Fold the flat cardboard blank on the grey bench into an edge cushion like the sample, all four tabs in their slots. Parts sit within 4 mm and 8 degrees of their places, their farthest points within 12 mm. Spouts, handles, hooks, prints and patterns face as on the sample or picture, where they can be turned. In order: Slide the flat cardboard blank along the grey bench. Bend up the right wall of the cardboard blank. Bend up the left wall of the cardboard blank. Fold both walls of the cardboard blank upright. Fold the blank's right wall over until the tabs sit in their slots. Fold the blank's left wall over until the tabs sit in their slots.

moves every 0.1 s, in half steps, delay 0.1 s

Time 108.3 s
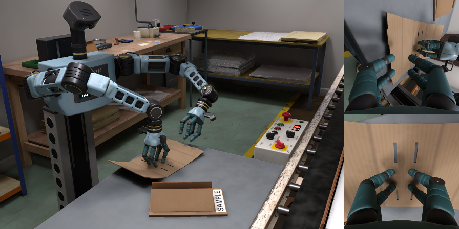C521 R479672573500600500565500576026t519479631i519521631m481521631r481479631e413581558 L511662611450565443457424450026t518521631i519479631m481478631r481521631e503604706

Rt500500501 L499536498488500508500
Rt500499501 L492528493492500506500
L490518489
Rr500496501 L489508487
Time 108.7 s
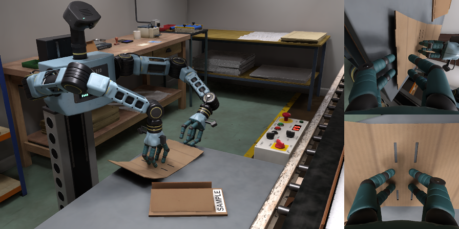C521 R479672573500600500565500576027t519479631i519523631m481522631r481478631e413581558 L511668611447559439462419455026t518521631i519479631m481478631r481521631e502608705

Ri500508502m500508502 L489502487e503496492
R499516503i500507502 L489498487
Rm500507502r500497501 L490498489
R500516504t500498500 L490496489
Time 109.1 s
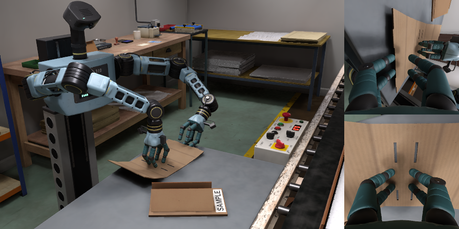C521 R479672573500600500565500576028t519479631i519523631m481523631r481478631e413581559 L510668609447558438462419456026t518521631i519479631m481478631r481521631e502608704

L493488490498500501500
Ri500507502m500507502 L493478490
Rr500499501 L491470491
L490462489m500502500
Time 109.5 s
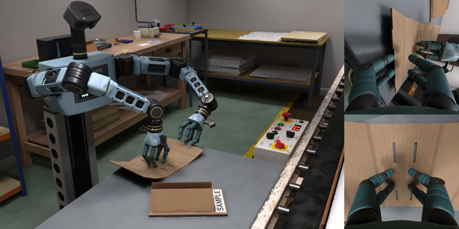C521 R479672573500600500565500576028t519477631i519521631m481521631r481476631e413581559 L509666608447558438462419456028t518521631i519477631m481477631r481521631e503607704

Rr500500501 L487456486504500498500
L484450481506500495500
Rt499501500r500501500 L479446475514500489500i500502501m500502501
Rt500501500 L473444468521502483500m500503501
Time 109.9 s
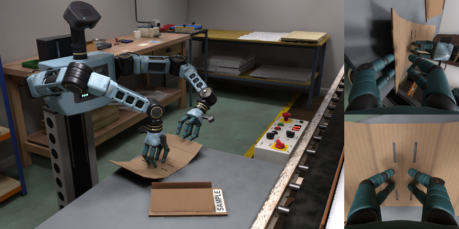C521 R479672573500600500565500576028t519477631i519521631m481521631r481476632e413581559 L508659607449560439461420454028t518521631i519478631m481477631r481521631e503605705

Rr500502500 L469442464525502479500
L465444459527502478500i500502500e508444461
Rr500503500 L460448455527500478500
L459454453527500478500m500502499
